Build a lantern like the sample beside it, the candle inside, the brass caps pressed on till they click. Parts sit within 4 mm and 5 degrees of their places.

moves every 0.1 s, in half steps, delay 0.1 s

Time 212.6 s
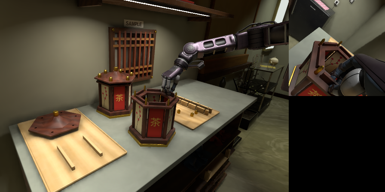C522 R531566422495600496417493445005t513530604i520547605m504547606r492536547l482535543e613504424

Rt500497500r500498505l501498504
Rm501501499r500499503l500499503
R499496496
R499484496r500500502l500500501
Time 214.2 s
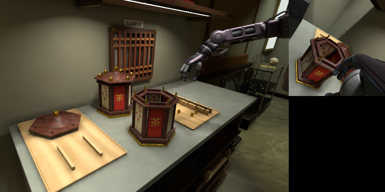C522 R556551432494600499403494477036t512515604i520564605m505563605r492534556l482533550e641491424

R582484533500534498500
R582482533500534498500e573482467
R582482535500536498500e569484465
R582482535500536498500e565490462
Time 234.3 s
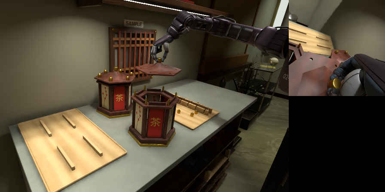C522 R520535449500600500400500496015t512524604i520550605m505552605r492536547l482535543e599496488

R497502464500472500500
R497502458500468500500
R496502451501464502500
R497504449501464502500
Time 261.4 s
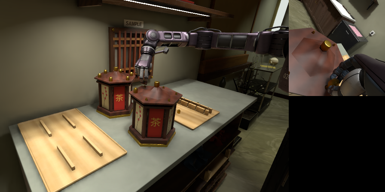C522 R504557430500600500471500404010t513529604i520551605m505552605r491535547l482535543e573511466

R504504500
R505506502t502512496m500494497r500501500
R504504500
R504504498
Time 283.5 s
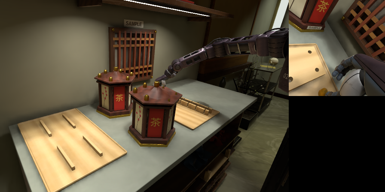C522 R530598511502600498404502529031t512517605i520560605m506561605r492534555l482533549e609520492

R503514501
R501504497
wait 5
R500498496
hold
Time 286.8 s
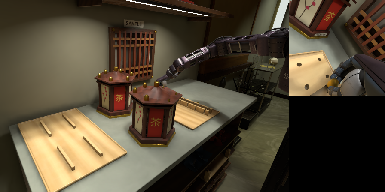C522 R530592498500600500405500530011t513528604i520552605m506550605r492534550l483533546e612518494

R496436408
R495438408r500501498l500501499e486482498
R494438407
R494438407
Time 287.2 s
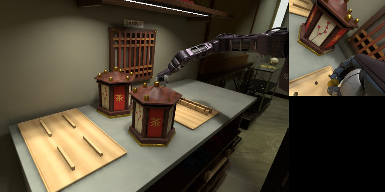C522 R529579479500600500405500530011t513528604i520552605m506550605r492534549l482533544e612515494

R496440406
R496440406r499501499l500501500
R496440406
R495442404
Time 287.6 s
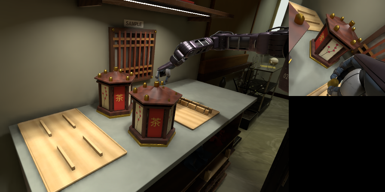C522 R527566460500600500405500530011t513528604i520552605m506550605r492535547l482534543e605513492

R496452401e440474468
R497464403
R497478418
R500494441
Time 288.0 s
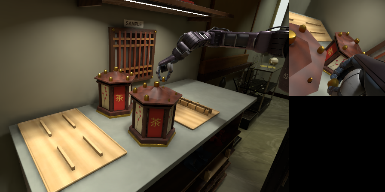C522 R526555439500600500405500530011t513528604i520552605m506550605r491535547l482534543e592509485

R501508467
R501516487
R501512497
hold
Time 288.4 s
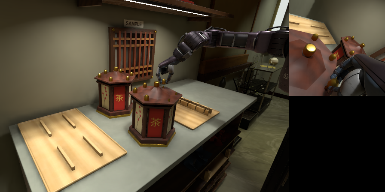C522 R525556431501600500405501530011t513528604i520552605m506550605r491535547l482534543e587509480

hold
hold
R504502498e504496505
R504504500e504490505
R503504501e504492505
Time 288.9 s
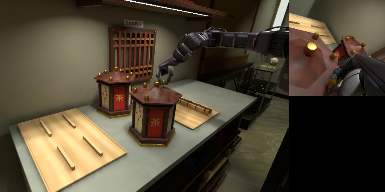C522 R526557431501600500405501530011t513528604i520552605m506550605r491535547l482534543e587509481

R502504499e501492502
R501506497e498494501
R501508497
R501510497
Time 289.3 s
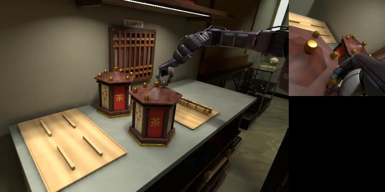C522 R526559432501600500405501530011t513528604i520552605m506550605r491535547l482534543e587508481

R504512498
R503508497
hold
R501500497
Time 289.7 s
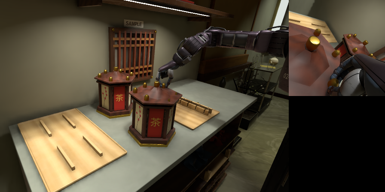C522 R526561432500600500405501530011t513528604i520551605m506550605r491535547l482534543e587509480

Re503480501
Re503480501
hold
hold
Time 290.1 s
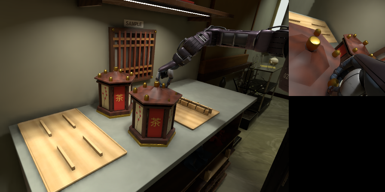C522 R526561431500600500405500530011t513528604i520551605m506550605r491535547l482534543e587507480

hold
Rt500505499i500497499m500497499
Rt500501500i500499500m500499500
Rt500498500i500502500m500502500
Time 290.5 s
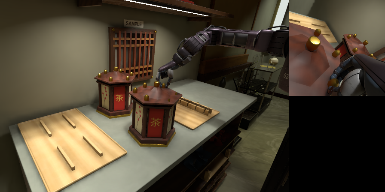C522 R526561431500600500405500530012t513527604i520551605m506550605r491535547l482534543e586507480

Rt500496500i500505500m500505500
hold
hold
Rm500502500r500500503l500499502
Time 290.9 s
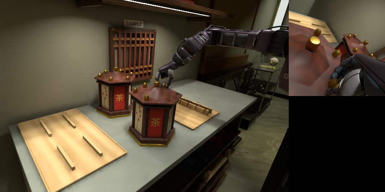C522 R526561431501600500405501530020t513523604i520556605m506555605r491535547l482534543e586507480

Rr500499503l500499504
R502494499t500499500r500499506
R502486499e503482501
R503480497r500499504l500500501e503474503
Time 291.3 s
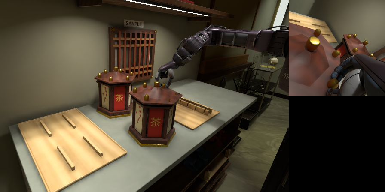C522 R526560432501600500405501530021t513523604i520556605m506556605r491534552l482533547e587507480

R505476496r500500502l500500501e503478501
R505480496r500500502l501500501e503484501
Rl501500501
Rl501500501
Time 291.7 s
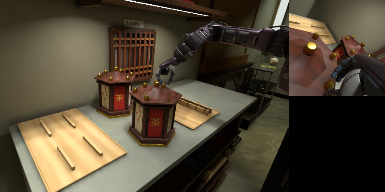C522 R526556431500600500405500530022t513522604i520556605m506556605r491534555l482533548e587502480

Rl500500501
Rt500505500i500496500m500495500l500499502
hold
Ri500496500m500495500
Rt500504500i500495500m500495500
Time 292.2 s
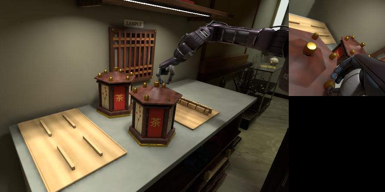C522 R526556431501600500405501530014t513526604i520553605m506552605r491534556l482532550e587502480

Rt500504500
Rt500501500i499500500m500499500
Rt501514495i499494498m499493497r500500499l500501499
Rt500501500i500499500m500499500r501500500
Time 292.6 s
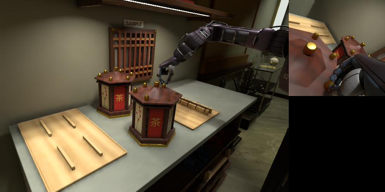C522 R526556431501600500405501530007t513530604i520550605m506548605r491534556l482532550e587502480

R501504497t501513495i499493498m499493497r500500499
R501512497t503520489i498489495m499490494r500500497l501500498
R501520497t503525486i497487494m499488493l501500498e500496500
R502528499t502515493i498491496m500494497e500494500
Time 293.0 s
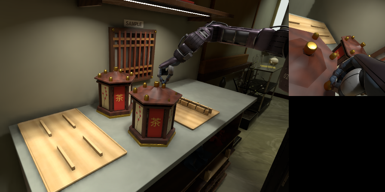C522 R526557431500600500405500530000t513539601i519547604m504541602r492534553l482533549e587502480

R503534501t501507497i499493497m501500500r500500498l501500498e497504497
R501540502t501500500i501495498m500503502r500500498
R499544503t500497502i501497500m501504503r500500498l500500498
Rr500501499l500501499
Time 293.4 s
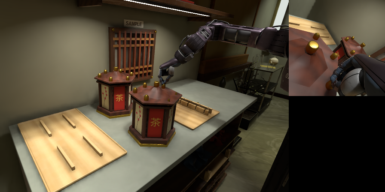C522 R526558431498600500405498530000t514540600i520549605m505540601r492534551l483533546e586501480

Ri499496499
Rr500501501l500500501
hold
R502526504t499500500i499498500m500504503
R500510504t499500500i500500501m500501500r500500499l500500499
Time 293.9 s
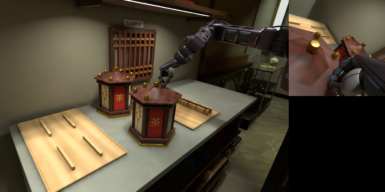C522 R526559431498600500405498530000t515536603i521549605m504536599r492535551l482534546e586501480

R499492503t500498500i500502500m500502500e501478497
R498472501t500495500i500504499m500504500e503462497
R502464510500502500500t500498500i500502500m500501500e513464505
R509470525500508500500t499489501i500509500m501513503r500500502l500500501
